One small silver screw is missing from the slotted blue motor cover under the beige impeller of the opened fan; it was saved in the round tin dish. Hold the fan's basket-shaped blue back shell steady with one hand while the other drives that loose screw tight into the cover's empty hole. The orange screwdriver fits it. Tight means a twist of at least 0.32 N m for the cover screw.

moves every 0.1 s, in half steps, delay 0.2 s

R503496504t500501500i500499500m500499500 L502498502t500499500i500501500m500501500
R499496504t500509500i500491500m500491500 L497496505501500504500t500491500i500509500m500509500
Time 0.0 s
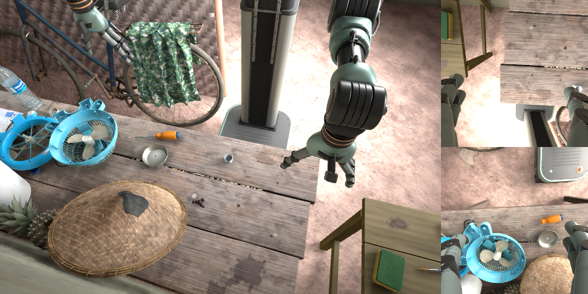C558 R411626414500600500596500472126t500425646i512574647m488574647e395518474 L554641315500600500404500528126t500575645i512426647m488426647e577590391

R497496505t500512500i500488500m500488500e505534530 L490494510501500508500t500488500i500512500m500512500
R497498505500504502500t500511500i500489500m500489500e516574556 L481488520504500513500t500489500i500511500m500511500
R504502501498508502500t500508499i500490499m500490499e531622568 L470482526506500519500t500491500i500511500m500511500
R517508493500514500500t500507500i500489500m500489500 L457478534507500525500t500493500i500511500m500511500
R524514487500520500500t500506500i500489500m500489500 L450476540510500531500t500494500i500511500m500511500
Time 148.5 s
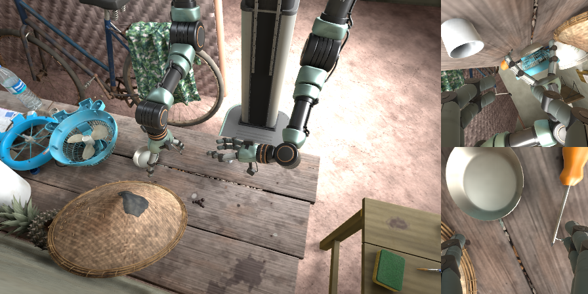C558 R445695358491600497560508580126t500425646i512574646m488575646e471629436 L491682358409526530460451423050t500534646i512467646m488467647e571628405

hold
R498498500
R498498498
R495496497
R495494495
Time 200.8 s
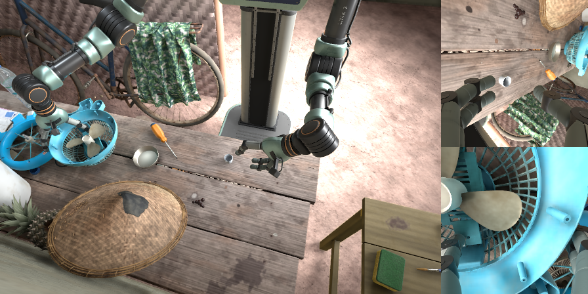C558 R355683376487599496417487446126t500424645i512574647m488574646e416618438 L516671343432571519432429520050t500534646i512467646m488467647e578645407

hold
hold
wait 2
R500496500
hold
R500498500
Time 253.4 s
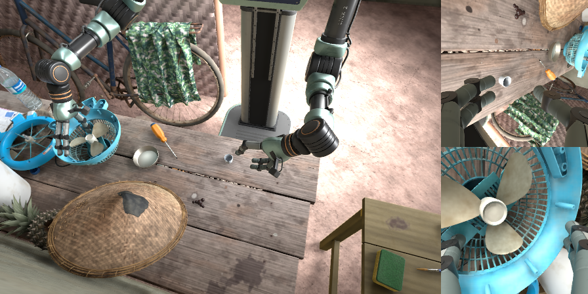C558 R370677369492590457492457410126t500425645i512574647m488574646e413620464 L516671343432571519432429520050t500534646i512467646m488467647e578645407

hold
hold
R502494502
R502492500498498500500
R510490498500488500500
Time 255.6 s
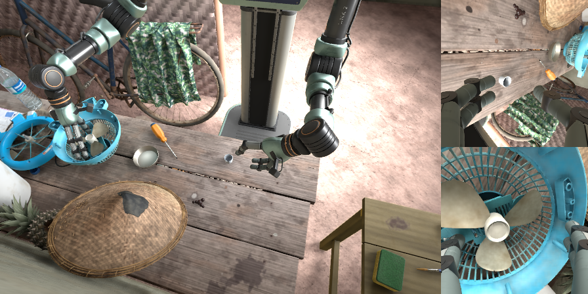C558 R377677368507594466529466410126t500424645i512574647m488574646e415622456 L516671343432571519432429520050t500534646i512467646m488467647e578645407

R502500502
R502500500
hold
R502498500
hold
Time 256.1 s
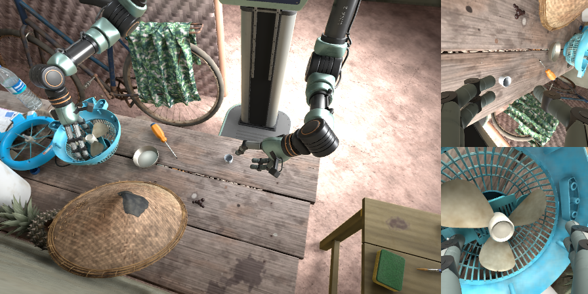C558 R377678368507594466528466410126t500424645i512574647m488574646e415622456 L516671343432571519432429520050t500534646i512467646m488467647e578645407

hold
R504498501
hold
hold
hold
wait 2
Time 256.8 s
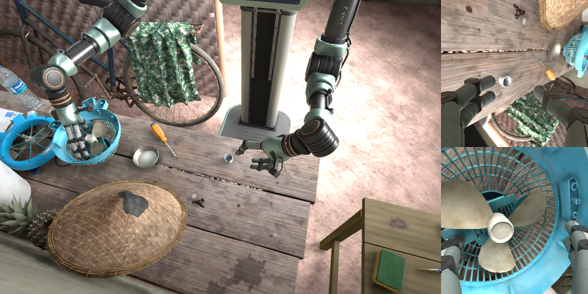C558 R377678368507594466529466410126t500424645i512574647m488574646e415622456 L516671343432571519432429520050t500534646i512467646m488467647e578645407

hold
hold
hold
hold
R502498500
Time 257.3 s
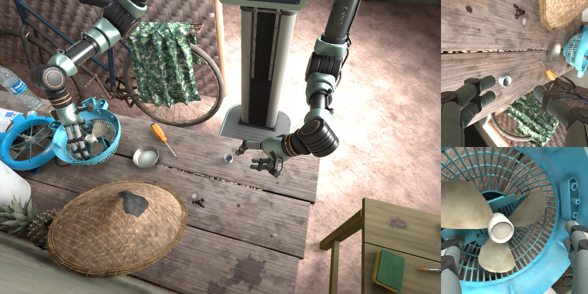C558 R377678368507594466529466410126t500424645i512574647m488574646e415622456 L516671343432571519432429520050t500534646i512467646m488467647e578645407

hold
hold
R502498502
hold
hold
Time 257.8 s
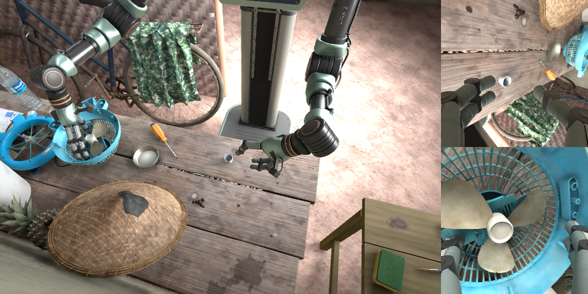C558 R377679368507594466529466410126t500424645i512574647m488574646e415622456 L516671343432571519432429520050t500534646i512467646m488467647e578645407

hold
Rt500501500
hold
hold
hold
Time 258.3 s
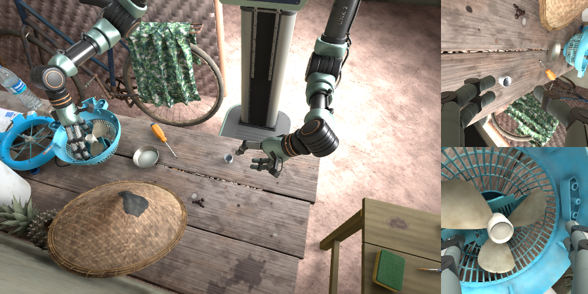C558 R377679368507594466529466410126t500425645i512574647m488574646e415622456 L516671343432571519432429520050t500534646i512467646m488467647e578645407

Rt500499500
hold
hold
hold
hold
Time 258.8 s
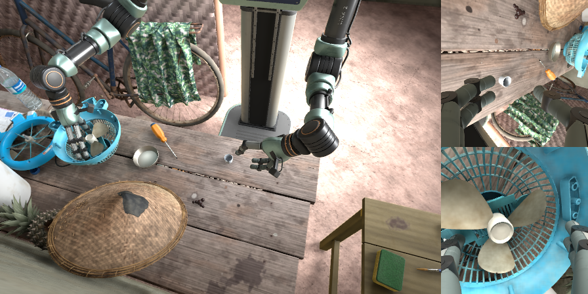C558 R377679368507594466529466410126t500424645i512574647m488574646e415622456 L516671343432571519432429520050t500534646i512467646m488467647e578645407

hold
hold
R502496500
R502494500
R502492500
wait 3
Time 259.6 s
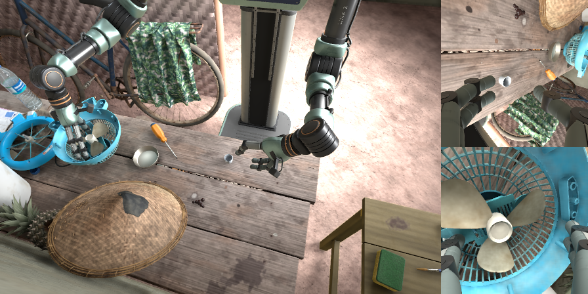C558 R377678368507594466529466410126t500424645i512574647m488574646e415622455 L516671343432571519432429520050t500534646i512467646m488467647e578645407

R502490500
R502484498
R499480496
R495482495
R495486495
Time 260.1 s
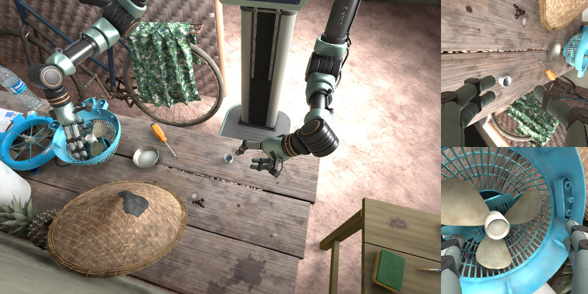C558 R377675367507594466529466410126t500424645i512574647m488574646e414621455 L516671343432571519432429520050t500534646i512467646m488467647e578645407

R497490496
R500494500
hold
hold
R505504507
R510510510
